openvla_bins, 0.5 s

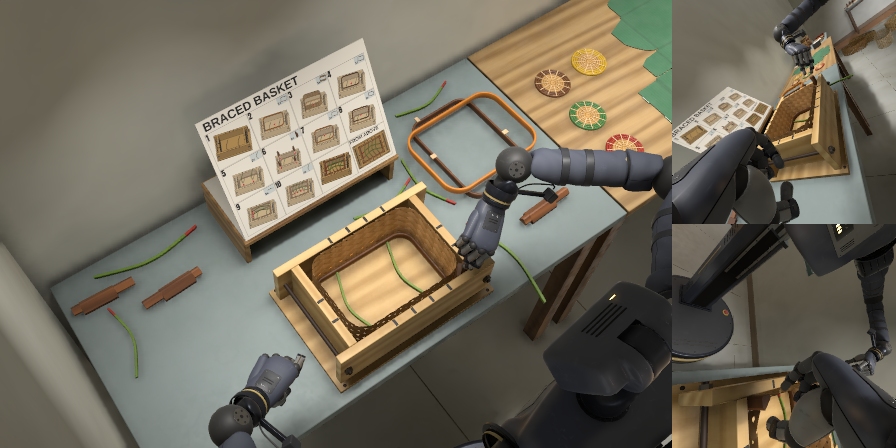R 277 62 1667, -36 43 82, -15 85 -51, 23, tips 15 21 124, 15 73 125, 6 43 74, -10 39 65, -21 38 58. L -85 301 1509, 14 26 96, -46 87 -17, 9, tips 18 -30 107, 18 -64 108, 6 -43 74, -10 -40 66, -22 -39 59. Base. Camera 2410, 0 -52 -86

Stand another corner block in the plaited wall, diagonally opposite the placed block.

162 96 136 117 190 183 59 128 128 128 128 128 128 128 128 128 128 128 129 128 129 129 128 128 128 128 128 128 24 128 128 128 128 128 128 128 128 128 128 128 128 128 128 128 128 128 128
